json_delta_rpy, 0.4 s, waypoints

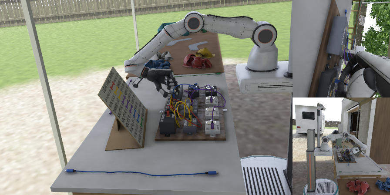R 524 106 72, -54 64 -55, -76 -65 -1, 0, tips 24 53 154, 26 79 157, 9 64 89, -14 61 79, -31 60 72. Base. Camera 318 1668 687, 21 -91 -36, -98 -18 -11

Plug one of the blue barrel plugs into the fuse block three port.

{"arm": {"position": {"x": 0.6, "y": -0.5, "z": -4.8}, "rotation": {"roll": 0.0, "pitch": 0.1, "yaw": 0.0}, "thumb": {"thumb_x": 2.8, "thumb_y": 10.4, "thumb_z": -5.0}, "index": {"index_x": 2.2, "index_y": -9.3, "index_z": -4.3}, "middle": {"middle_x": 0.0, "middle_y": -0.8, "middle_z": 0.1}, "ring": {"ring_x": -0.5, "ring_y": -0.3, "ring_z": -0.2}, "little": {"little_x": 0.8, "little_y": -0.6, "little_z": 0.3}}, "base": {"forward": 0.0, "left": 0.7, "turn_left": 0.0}}
